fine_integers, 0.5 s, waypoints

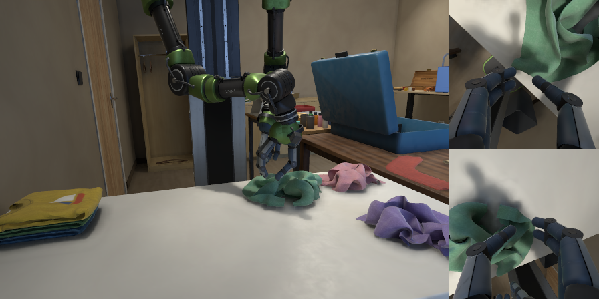R 457 91 895, 3 -36 -93, 7 -93 36, 26, tips 0 -22 146, 12 21 147, -12 21 147. L 287 132 892, 1 0 -100, 74 -67 1, 26, tips 0 22 146, 12 -21 147, -12 -21 146. Base. Camera 1185 -122 1149, -97 11 -24, 13 99 -4
45657,9099,89469,27710,1106,274,2598,0,-2183,14569,1152,2115,14653,-1151,2135,14656,28749,13238,89205,28647,12736,49,2606,0,2227,14566,1151,-2097,14653,-1152,-2081,14647,0,0,0

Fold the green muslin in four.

46239,12010,88699,27501,1232,236,2584,0,-2177,14573,1152,2109,14659,-1151,2124,14660,27145,13222,88278,28494,13269,38,2603,0,2220,14570,1151,-2024,14657,-1151,-2086,14650,-7,7,0
